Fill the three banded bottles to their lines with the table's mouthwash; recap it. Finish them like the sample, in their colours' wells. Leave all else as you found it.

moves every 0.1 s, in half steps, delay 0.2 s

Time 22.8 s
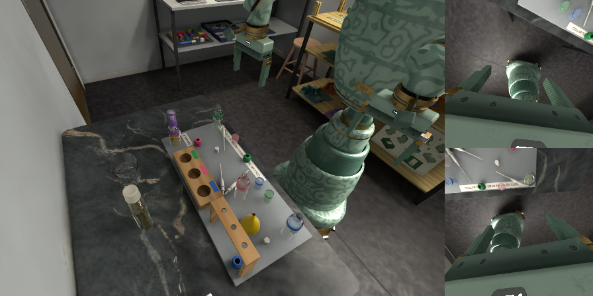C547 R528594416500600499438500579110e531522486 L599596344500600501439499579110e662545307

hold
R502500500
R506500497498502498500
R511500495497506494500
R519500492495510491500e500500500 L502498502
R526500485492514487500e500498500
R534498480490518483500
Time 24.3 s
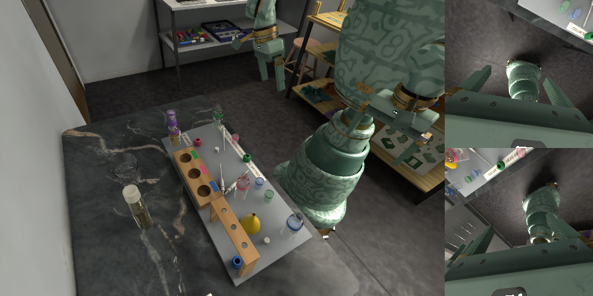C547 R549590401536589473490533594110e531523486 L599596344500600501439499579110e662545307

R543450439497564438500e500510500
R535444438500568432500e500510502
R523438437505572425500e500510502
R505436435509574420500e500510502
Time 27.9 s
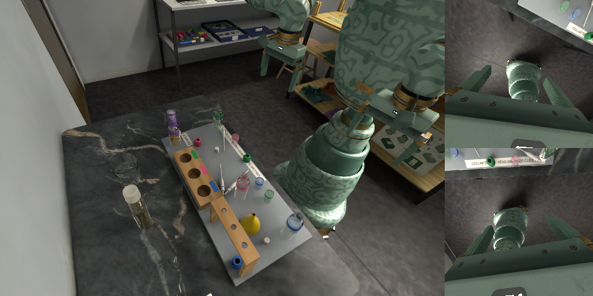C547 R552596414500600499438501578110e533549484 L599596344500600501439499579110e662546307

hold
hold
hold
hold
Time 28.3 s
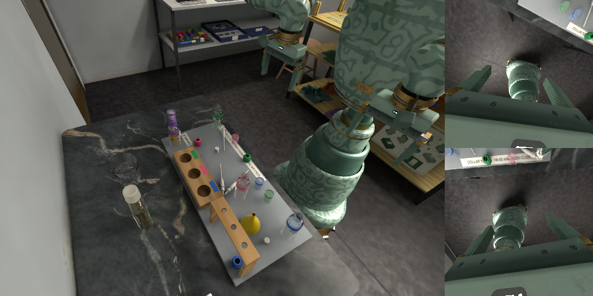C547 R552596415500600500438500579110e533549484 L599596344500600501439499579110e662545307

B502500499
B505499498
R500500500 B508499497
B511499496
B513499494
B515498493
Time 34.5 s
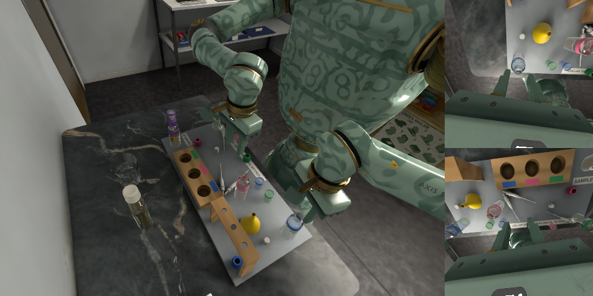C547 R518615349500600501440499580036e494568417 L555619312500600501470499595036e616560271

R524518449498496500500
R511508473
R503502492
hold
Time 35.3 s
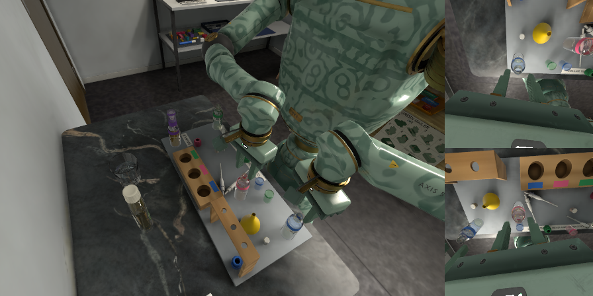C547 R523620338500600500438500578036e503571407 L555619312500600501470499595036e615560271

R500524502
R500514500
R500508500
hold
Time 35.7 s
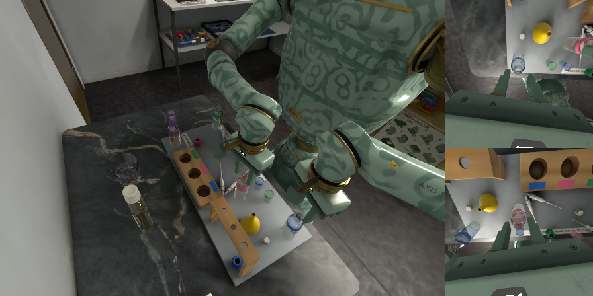C547 R523626338499600500438500578036e505574407 L555619312500600501470499595036e615560271

hold
R502498500500500498477
hold
hold
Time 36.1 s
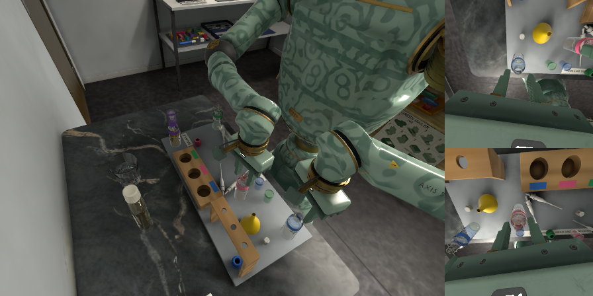C547 R523626338500600500438500578025e505575408 L555619312500600501470499595036e615560271

R500500502
R500494502
R500472502500500500496
R494448503
R463444514e471470513
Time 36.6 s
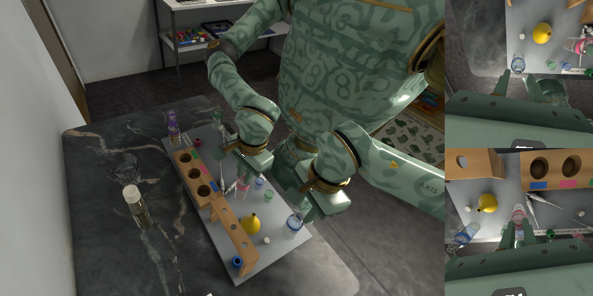C547 R523625338500600500438500578017e504573407 L555619312500600501470499595036e615560271

R433454528500500500500e463478532
R412474536e461488545
R404492537e467496548
R402502537e473502547
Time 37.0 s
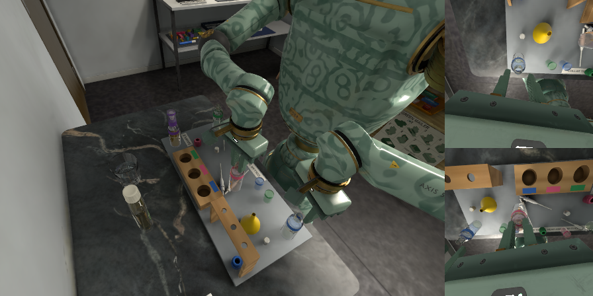C547 R513614342500600499437501578017e497568414 L555619312500600501470499595036e616560271

R406504537e477504543
R421504533
R440502525
R467500512
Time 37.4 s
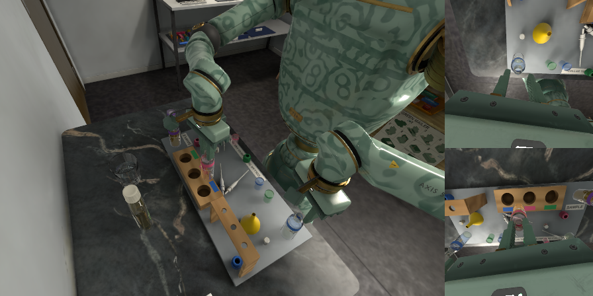C547 R493615350500600500438501578017e492569423 L555619312500600501470499595036e615560271

hold
hold
hold
R502506502
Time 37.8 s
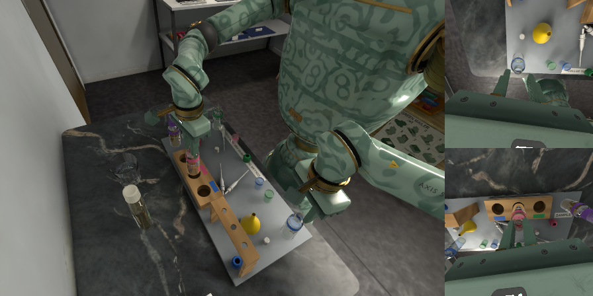C547 R487615352500600500438500578017e491569424 L555619312500600501470499595036e615560271

R502516502
R502526500498500502500
R502532500
R500530502
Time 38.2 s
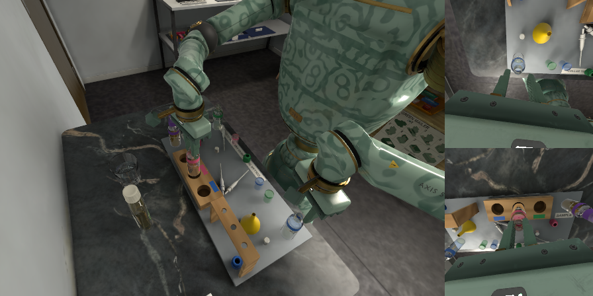C547 R487617352500600500438500578017e492571425 L555619312500600501470499595036e615560271

R500526502
R500516500
R502504500
hold
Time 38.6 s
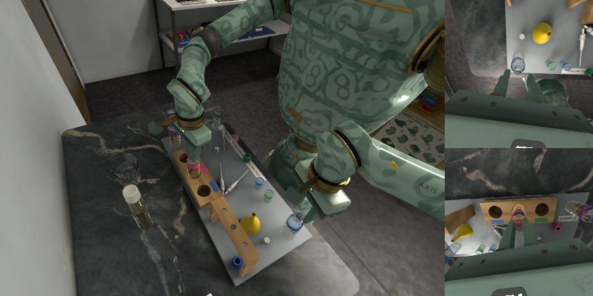C547 R487624352499600499438500578017e493574425 L555619312500600501470499595036e615560271

hold
R500500502500500500519 L500516498500498500500
L500532496
L502532498
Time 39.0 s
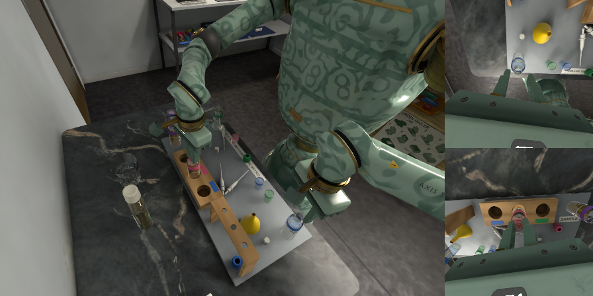C547 R487624352499600499438500578018e493574425 L555619312500600501469499595036e616560271

L502524500
L500514500
L500506502
hold
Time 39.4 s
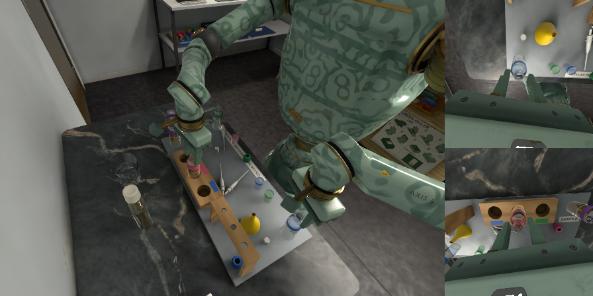C547 R487624353499600499438500578036e493574425 L555626311501600501469499595036e616563272

hold
L500500500500500500477
hold
hold
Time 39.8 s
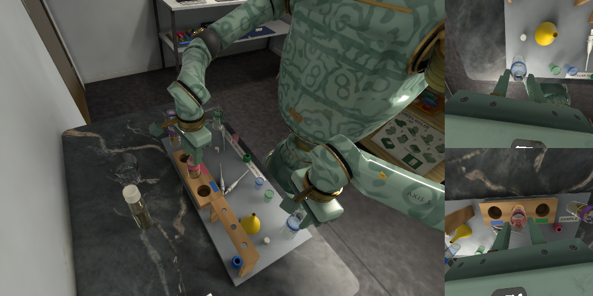C547 R487624353499600499438500578036e493574425 L555626311500600501469499595031e616563272

hold
R502496502 L502494500
R503476510 L502470500
R507456523502500498500 L500442502
R514454553504500496500 L500416502
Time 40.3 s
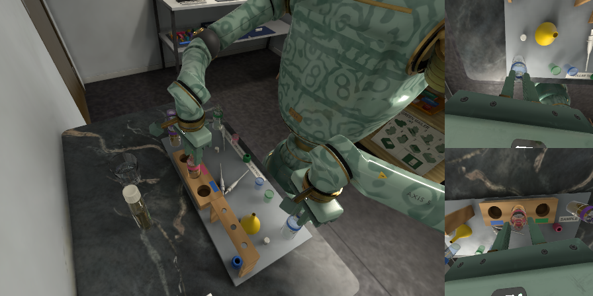C547 R487623353499600499437500578036e492573426 L555626311501600501469499595017e616562272

R521464582505500493500 L496400502
R524476600507500491500 L483400508
R526486604509500491500e480490585 L464410518
R526494604509500491500e488494586 L435436530
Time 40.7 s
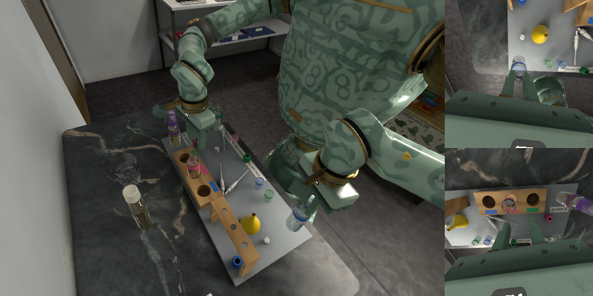C547 R490614366502600501437500578036e486568439 L554607311500600501469499595017e613553270

R528498603507500491500e492494587 L414466538
R528502605507500491500e496494589 L404488543
R528504605509500491500e502494588 L403496545
R528510603509500491500 L403498545
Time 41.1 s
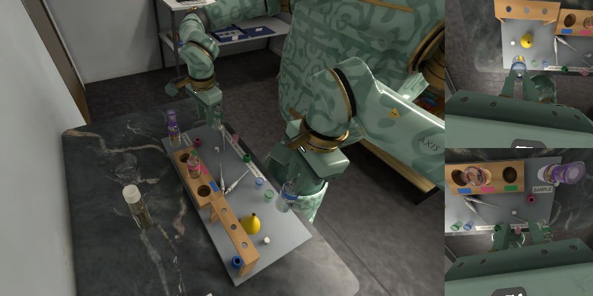C547 R496613387507600506437500578036e484567458 L540596318501600501469500595017e592550273

R527518598509500491500 L403498545
R521520582507500491500 L403500545e411508552
R515518561505500493500 L403502545e414510560
R510512533 L404512543e421516565
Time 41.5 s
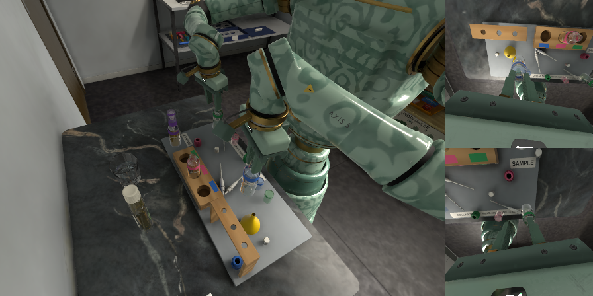C547 R502616408513599511437500578036e487567476 L519595328502600500469500595017e571550283

L410528541
L435558528
L464584516
L487584506
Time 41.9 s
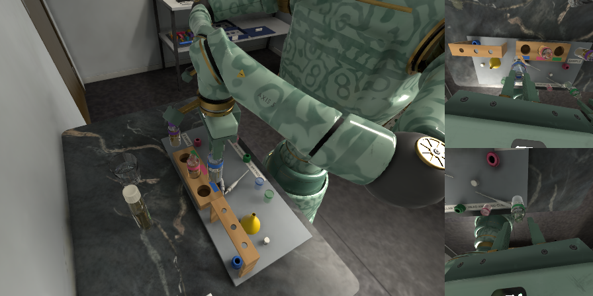C547 R504618414515598513437500578036e489567479 L499599337502600500469500595017e557555296

L498566500
L500536500
hold
L502502500
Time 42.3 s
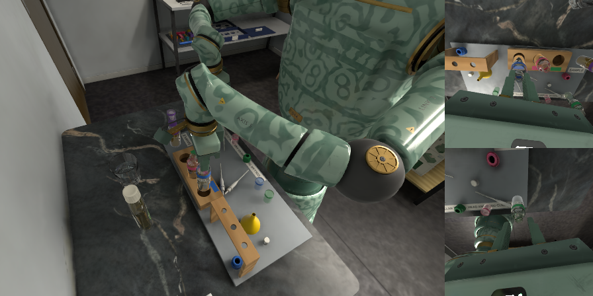C547 R504618414515598513437500578036e489567479 L496615338501600501469500595017e557564299

hold
hold
L502506500
L502516502
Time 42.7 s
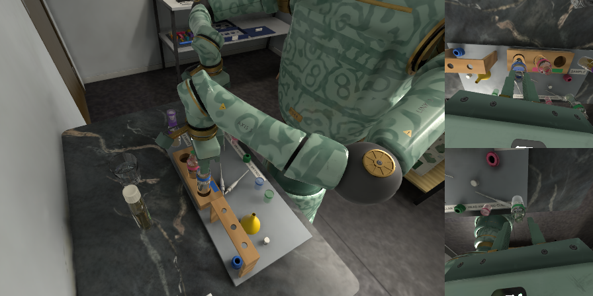C547 R504618414515598513437500578036e489567479 L496615338500600501469500595017e557565299

L502528502
L500534500e507528509
L502534500
L502528502
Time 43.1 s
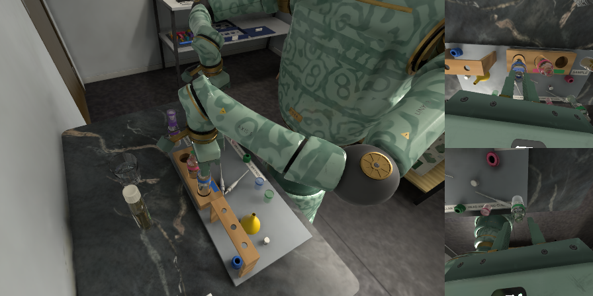C547 R504618414515598513437500578036e489567479 L496620339501600501469500595017e558568300

L502516502498500502500
L500504500
hold
hold
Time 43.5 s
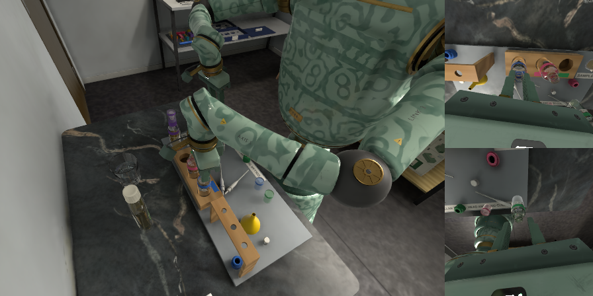C547 R504618414515598513437500578036e489567479 L496625339500600500469500595017e559571301

R502516502 L502502500500500500519
R504530504
R504530504
R504522502
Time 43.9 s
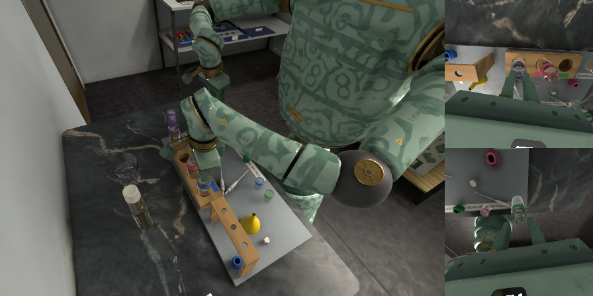C547 R504622415515598513437500578036e490569480 L496625339500600500469499595017e559571301

R502514502
R502508502
hold
hold
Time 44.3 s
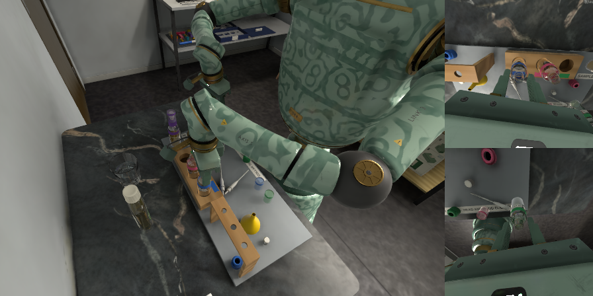C547 R504625415515598513437500578036e491571480 L496625339500600500469500595036e559571301

R500498500500500500477 L500498500
hold
hold
hold
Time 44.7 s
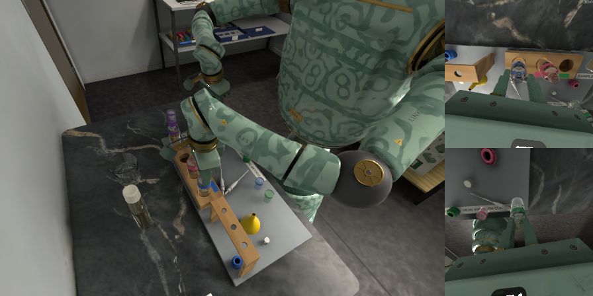C547 R504625415515598513437500578017e491571480 L496625339500600500469500595036e559571301

R500496498 L502496500
R497476492500500500496 L506476497
R492454479 L515456492500500500494
R476450452e476480452 L537452476
R461460426 L564462460
